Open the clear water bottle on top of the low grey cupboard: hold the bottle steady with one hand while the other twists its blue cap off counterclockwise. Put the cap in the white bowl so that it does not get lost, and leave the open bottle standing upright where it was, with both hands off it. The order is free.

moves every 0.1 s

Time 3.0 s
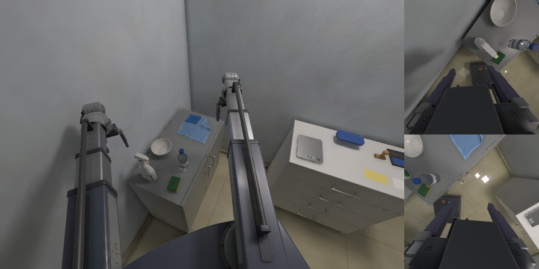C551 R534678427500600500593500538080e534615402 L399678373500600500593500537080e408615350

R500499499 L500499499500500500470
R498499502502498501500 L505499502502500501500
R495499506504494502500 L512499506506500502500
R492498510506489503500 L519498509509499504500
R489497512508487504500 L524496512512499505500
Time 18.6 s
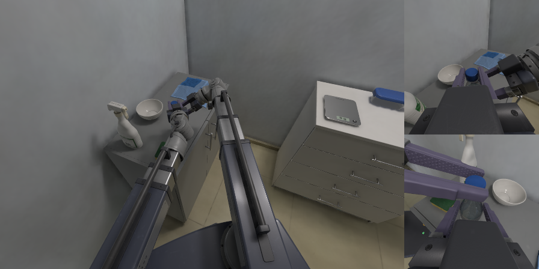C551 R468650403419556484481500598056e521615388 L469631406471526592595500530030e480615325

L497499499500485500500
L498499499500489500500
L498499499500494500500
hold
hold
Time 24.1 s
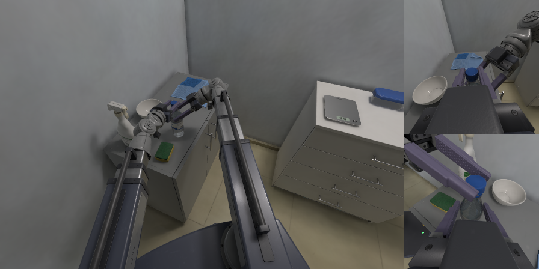C551 R467650403419556485481499598056e521615388 L470631406527526593596500472031e453615324

L498501500499486500500
L498501500499487500500
L498500500500489500500
L499501500499490500500
L499501500499489500500
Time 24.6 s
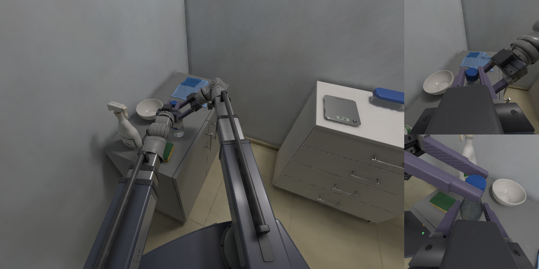C551 R468650403419556485481499598056e521615388 L470631406506526596600500494031e463615321

L498501500499488500500
L498501500499487500500
L497500499500485500500
L497500499500483500500
L496500499500482500500
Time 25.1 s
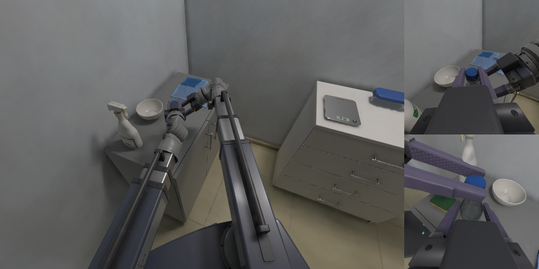C551 R468650403419556484481499598056e521615388 L469631406480525595598501521031e475615322

L496500499500481500500
L496499499500482500500
L497499499500485500500
L497499499500489500500
hold
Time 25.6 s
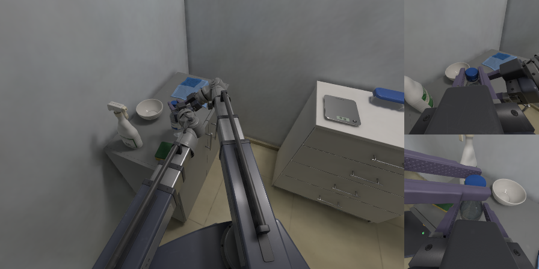C551 R467650403419556484481500598056e521615388 L469631406456525586589500545031e487615328

hold
hold
L498499499500500500516
hold
hold
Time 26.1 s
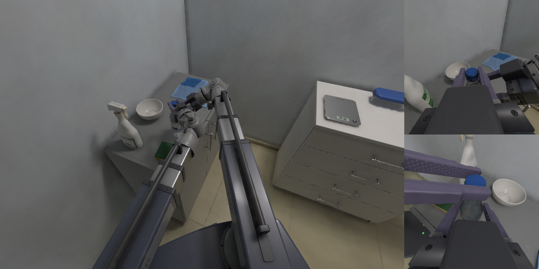C551 R467650403419556485481500598056e521615388 L468631406457525586589500545033e487615328

L499499500500499500500
hold
hold
L499499500500503500500
L500500500500510500500
